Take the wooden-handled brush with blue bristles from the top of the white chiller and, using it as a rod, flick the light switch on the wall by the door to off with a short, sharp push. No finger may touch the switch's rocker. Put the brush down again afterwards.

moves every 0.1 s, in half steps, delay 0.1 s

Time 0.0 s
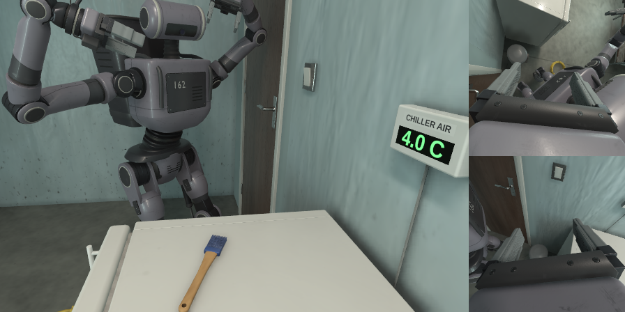C520 R437497446584538538549473417094e355535446 L486473538483582445404473489094e525476614

hold
R507506495
R519518488500504500500
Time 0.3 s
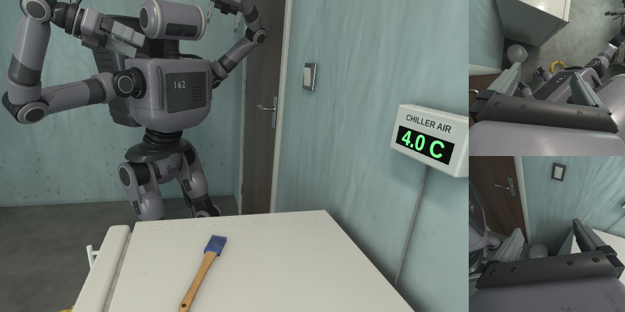C520 R437497446584538538549473417094e355535446 L486473538483582445404473489094e525476614

R534530478502512501500
R546540469506522501496
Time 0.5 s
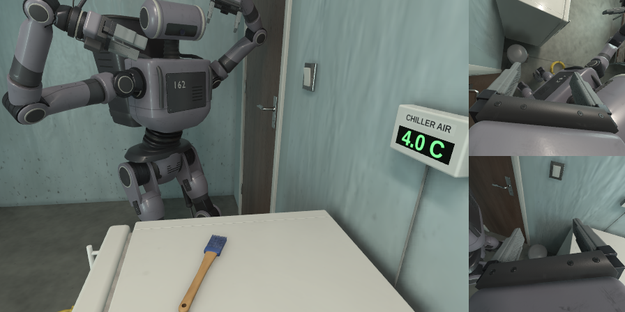C520 R440499444585538536547473416094e355535446 L486473538483582445404473489094e525476614

R550542464508530502500
R546540464508534502493
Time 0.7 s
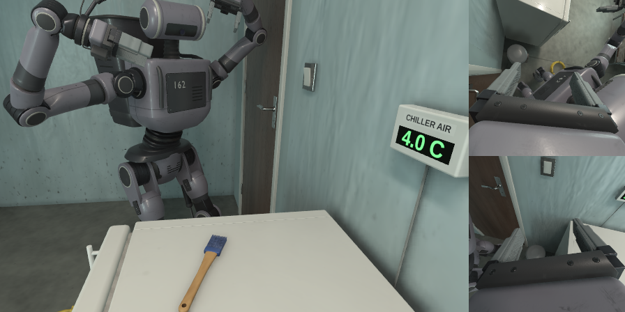C520 R445504440588538529539476411094e355537446 L486473538483582445404473489094e525476614

R542538467508536502500
R539536467508538502497
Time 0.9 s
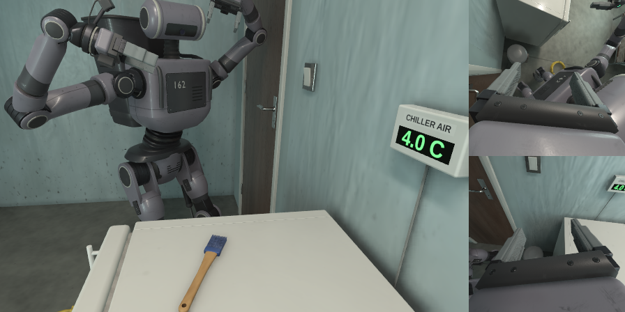C520 R450508436591538518528479406087e355539447 L486473538483582445404473489094e525476614

R539536467508538502500
R539536467508536502496
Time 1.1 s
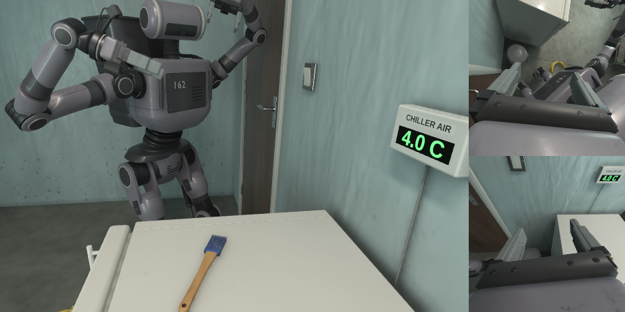C520 R454512433592539506514482403084e355541447 L486473538483582445404473489094e525476614

R539536467508536502500
R538536469508536502497
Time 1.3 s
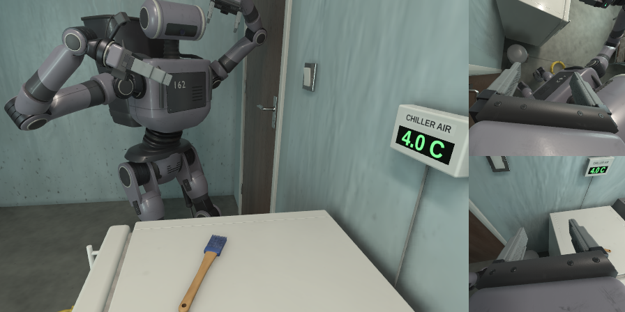C520 R459516429592539495501485401080e354540447 L486473538483582445404473489094e525476614

R537536468508538502500
R537536468508538502497
